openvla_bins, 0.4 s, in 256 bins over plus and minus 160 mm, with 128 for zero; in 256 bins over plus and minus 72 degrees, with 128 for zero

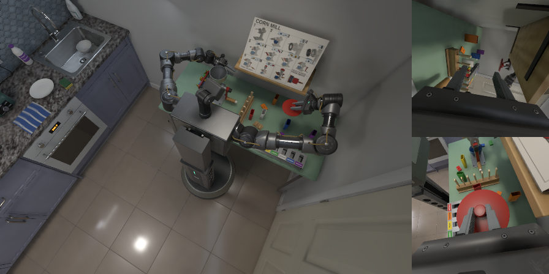R 546 -191 1322, -59 -3 81, 48 -82 31, 25. L 200 -480 1573, 85 53 1, 13 -19 -97, 59. Base. Camera 1489, -5 -38 -92

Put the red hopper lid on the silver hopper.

62 120 94 130 128 131 0 128 128 128 128 128 128 136 128 128 128
